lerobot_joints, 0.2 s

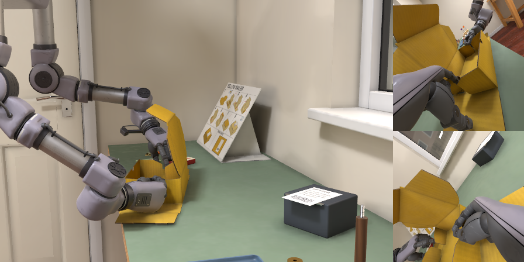R joints -8 6 63 114 -54 -28, 353 -73 863, 10 99 -1, 97 -10 -22, 0, tips 13 42 124, 20 48 123, 5 45 63, -12 43 56, -28 40 51. L joints -9 6 90 57 -59 -87, 384 169 834, 23 -17 -96, -39 89 -25, 51, tips 15 -2 125, 25 -93 125, 5 -44 74, -11 -40 66, -27 -38 59. Torso joints 724. Base. Camera 366 -1242 1180, 8 98 -16, 100 -9 -1
{"right_j1.pos": -7.8, "right_j2.pos": 5.9, "right_j3.pos": 62.9, "right_j4.pos": 114.4, "right_j5.pos": -53.6, "right_j6.pos": -27.9, "right_grip.pos": 0, "right_thumb_x.pos": 13.2, "right_thumb_y.pos": 42.3, "right_thumb_z.pos": 123.8, "right_index_x.pos": 20.5, "right_index_y.pos": 47.6, "right_index_z.pos": 123.4, "right_middle_x.pos": 5.0, "right_middle_y.pos": 44.6, "right_middle_z.pos": 63.0, "right_ring_x.pos": -11.8, "right_ring_y.pos": 42.7, "right_ring_z.pos": 55.6, "right_little_x.pos": -27.8, "right_little_y.pos": 40.3, "right_little_z.pos": 51.2, "left_j1.pos": -8.7, "left_j2.pos": 6.0, "left_j3.pos": 89.6, "left_j4.pos": 57.0, "left_j5.pos": -59.5, "left_j6.pos": -86.9, "left_grip.pos": 53, "left_thumb_x.pos": 14.9, "left_thumb_y.pos": -1.9, "left_thumb_z.pos": 124.6, "left_index_x.pos": 24.7, "left_index_y.pos": -92.7, "left_index_z.pos": 125.4, "left_middle_x.pos": 5.0, "left_middle_y.pos": -43.6, "left_middle_z.pos": 74.4, "left_ring_x.pos": -11.3, "left_ring_y.pos": -40.2, "left_ring_z.pos": 65.9, "left_little_x.pos": -27.1, "left_little_y.pos": -37.8, "left_little_z.pos": 59.5, "t1.pos": 724.1, "forward.pos": 0.0, "left.pos": 0.0, "turn_left.pos": 0.0}

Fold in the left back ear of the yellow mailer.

{"right_j1.pos": -7.5, "right_j2.pos": 5.9, "right_j3.pos": 60.5, "right_j4.pos": 114.6, "right_j5.pos": -54.0, "right_j6.pos": -28.4, "right_grip.pos": 0, "right_thumb_x.pos": 17.1, "right_thumb_y.pos": 57.5, "right_thumb_z.pos": 117.7, "right_index_x.pos": 19.5, "right_index_y.pos": 37.2, "right_index_z.pos": 118.4, "right_middle_x.pos": 5.0, "right_middle_y.pos": 44.7, "right_middle_z.pos": 62.9, "right_ring_x.pos": -11.6, "right_ring_y.pos": 42.1, "right_ring_z.pos": 56.1, "right_little_x.pos": -27.4, "right_little_y.pos": 39.9, "right_little_z.pos": 51.3, "left_j1.pos": -5.4, "left_j2.pos": 9.0, "left_j3.pos": 86.9, "left_j4.pos": 55.2, "left_j5.pos": -65.0, "left_j6.pos": -81.7, "left_grip.pos": 53, "left_thumb_x.pos": 15.1, "left_thumb_y.pos": -2.2, "left_thumb_z.pos": 124.4, "left_index_x.pos": 24.8, "left_index_y.pos": -91.6, "left_index_z.pos": 125.4, "left_middle_x.pos": 5.0, "left_middle_y.pos": -43.6, "left_middle_z.pos": 74.5, "left_ring_x.pos": -11.3, "left_ring_y.pos": -39.4, "left_ring_z.pos": 66.0, "left_little_x.pos": -27.1, "left_little_y.pos": -37.8, "left_little_z.pos": 58.8, "t1.pos": 722.9, "forward.pos": 0.2, "left.pos": 0.0, "turn_left.pos": 0.0}
